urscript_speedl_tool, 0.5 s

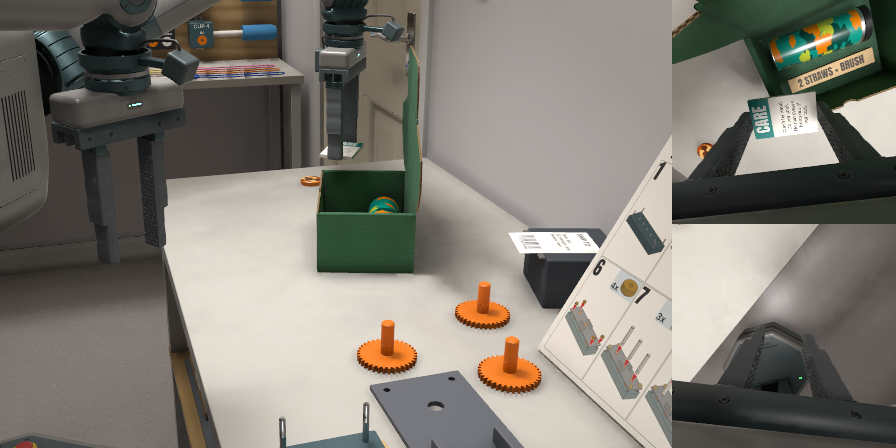R -215 323 782, 0 100 0, -63 0 -77, 50. L 13 356 1299, 0 100 1, -26 1 -97, 85. Base. Camera 501, 0 36 93, 100 -1 0

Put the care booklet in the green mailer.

speedl(in_tool([0.001, 0.002, 0.000, 0.00, 0.00, 0.00]), a=5) # right
rq_move(156) # right
speedl(in_tool([0.027, 0.131, 0.104, 0.00, 0.00, -0.34]), a=5) # left
rq_move(93) # left
set_base([0.000, 0.000, 0.000])
